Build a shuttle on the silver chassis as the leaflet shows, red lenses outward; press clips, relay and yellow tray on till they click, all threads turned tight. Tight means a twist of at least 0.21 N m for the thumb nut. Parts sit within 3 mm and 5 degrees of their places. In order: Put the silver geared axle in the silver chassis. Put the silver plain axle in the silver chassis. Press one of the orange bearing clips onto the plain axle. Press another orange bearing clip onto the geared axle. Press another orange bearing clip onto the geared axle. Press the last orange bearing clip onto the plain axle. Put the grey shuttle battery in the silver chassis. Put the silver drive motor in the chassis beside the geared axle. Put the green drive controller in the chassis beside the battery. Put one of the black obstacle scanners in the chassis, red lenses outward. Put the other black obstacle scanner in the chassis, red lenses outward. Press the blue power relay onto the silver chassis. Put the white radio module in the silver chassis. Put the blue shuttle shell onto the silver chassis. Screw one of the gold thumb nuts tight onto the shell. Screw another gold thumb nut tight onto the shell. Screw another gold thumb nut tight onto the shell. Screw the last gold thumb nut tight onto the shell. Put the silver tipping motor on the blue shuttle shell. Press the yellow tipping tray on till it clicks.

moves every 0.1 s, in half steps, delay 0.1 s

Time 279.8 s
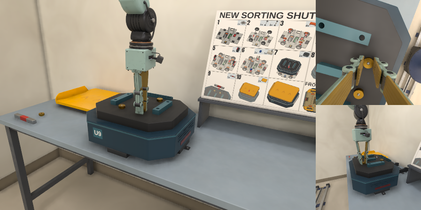C520 R484579460500600500468500405026e445404395

hold
R500500500500502500500
R500500500500526500500
R500500500500558500500
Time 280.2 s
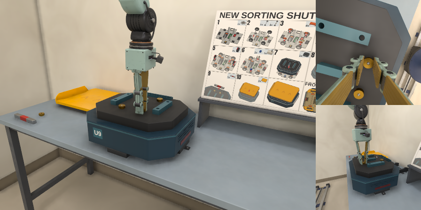C520 R484579460500600500466500406026e445404395

R500500500500576500500
R500500500500580500500
R500500500500582500500
R500500500500582500500
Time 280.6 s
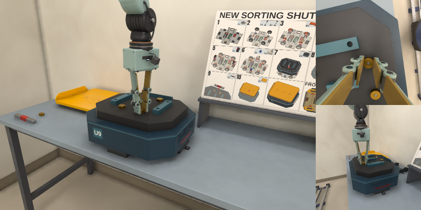C520 R484579460500600500421500438026e445404395

R500500500500582500500
R500500500500582500500
R500500500500582500500
R500500500500582500500
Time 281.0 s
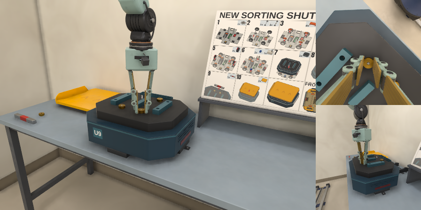C520 R484579460500600500400500494026e445404395

R500500500500582500500
R500500500500582500500
R500500500500582500500
R500500500502580501500
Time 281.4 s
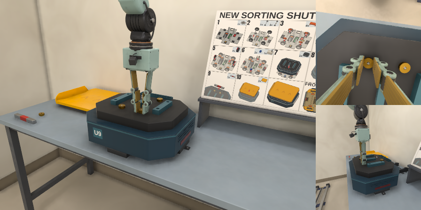C520 R484579460500600500415500553026e445404395

R500500500502580501500
R500500500500582500500
R500500500500582500500
R500500500502582501500
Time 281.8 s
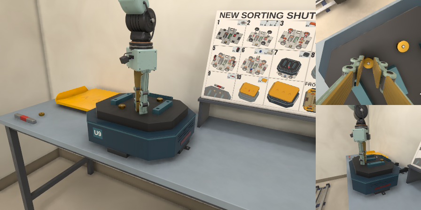C520 R484579460500600500460500592026e445404395

R500500500502582501500
R500500500500582500500
R500500500502582501500
R500500500502582501500
